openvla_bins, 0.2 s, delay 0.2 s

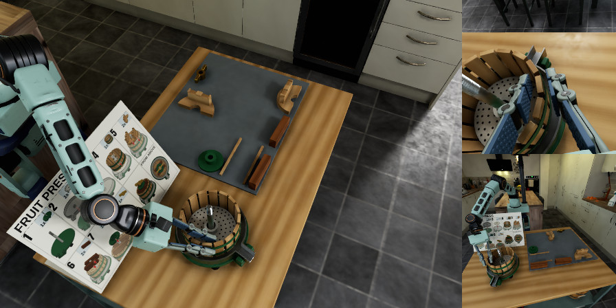R -62 226 901, 77 39 50, -5 83 -56, 23. Base. Camera 1867, 0 -57 -82

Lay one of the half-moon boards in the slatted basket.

128 117 112 128 128 128 73 128 128 128
